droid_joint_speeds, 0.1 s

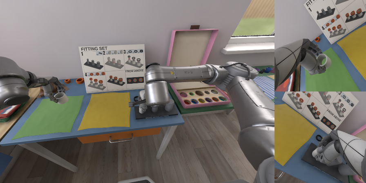R joints 73 51 -62 133 -129 97 -89, 481 -88 808, 2 2 -100, 100 0 2, 22, tips 15 31 134, 26 70 135, 6 68 135, -12 47 60. L joints 35 76 -24 135 58 -85 60, 560 337 877, 0 0 -100, -100 0 0, 41, tips 14 -21 134, 25 -79 135, 7 -77 135, -11 -47 60. Torso joints 537. Base. Head -8 42. Camera 137 -10 1243, 73 -10 -67, -14 -99 0

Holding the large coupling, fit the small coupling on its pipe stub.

[-0.03, -0.01, -0.03, -0.01, -0.05, -0.02, 0.00, 0.93, 0.000, 0.000, 0.000, 0.000, 0.000, 0.000, 0.000, 0.000, 0.000, 0.000, 0.000, 0.000, 0.00, 0.00, -0.01, -0.01, 0.00, 0.00, 0.00, 0.75, 0.000, -0.009, 0.000, 0.000, 0.000, 0.000, 0.000, 0.000, 0.000, 0.000, 0.000, 0.000, 0.000, 0.000, 0.000, 0.00, 0.00, 0.00]
